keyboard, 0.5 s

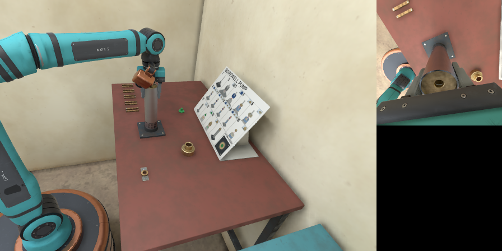R -117 432 803, 0 100 0, 99 0 17, 58. Camera 624, 6 58 81, 99 -11 0

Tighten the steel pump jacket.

> r1 e29 x7
